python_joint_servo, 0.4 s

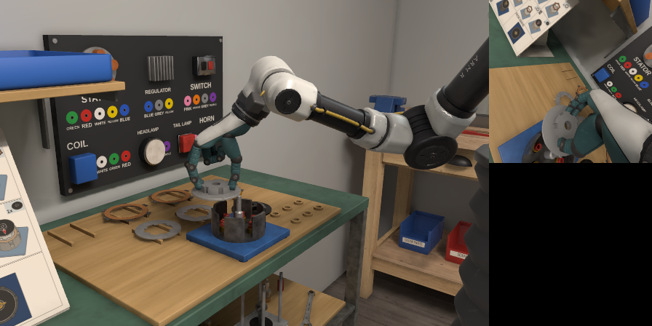R joints 6 36 110 21 -78 26, 466 -408 136, 0 -1 -100, 96 -26 0, 47, tips 15 14 125, 24 76 126, 6 76 125, -10 40 59, -19 37 59. Torso joints 437. Base. Camera 506 402 405, -11 -95 -27, -99 12 1
arm.servo_j([0.100, 0.625, 1.923, 0.375, -1.369, 0.452])
arm.gripper.move(0.047)
arm.move_thumb(0.015, 0.014, 0.125)
arm.move_index(0.024, 0.076, 0.126)
arm.move_middle(0.006, 0.076, 0.125)
arm.move_ring(-0.010, 0.040, 0.059)
arm.move_little(-0.019, 0.037, 0.059)
torso.move(0.437)
base.move(0.000, 0.000, 0.000)

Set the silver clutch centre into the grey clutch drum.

arm.servo_j([-0.131, 0.903, 2.093, 0.499, -1.267, 0.696])
arm.gripper.move(0.032)
arm.move_thumb(0.016, 0.026, 0.123)
arm.move_index(0.023, 0.070, 0.125)
arm.move_middle(0.006, 0.071, 0.124)
arm.move_little(-0.018, 0.037, 0.059)
